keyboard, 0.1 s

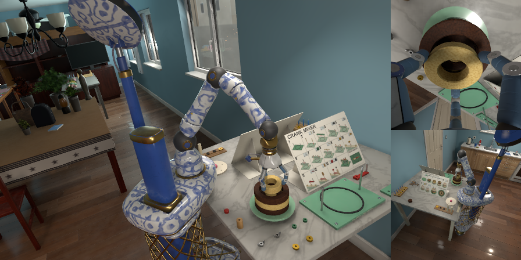R 223 717 926, 1 100 0, 74 -1 67, 87, tips 0 -57 147, 44 24 147, -42 24 146. Base. Camera 876, -7 41 91, 99 16 0

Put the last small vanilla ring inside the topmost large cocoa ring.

> f4 x15
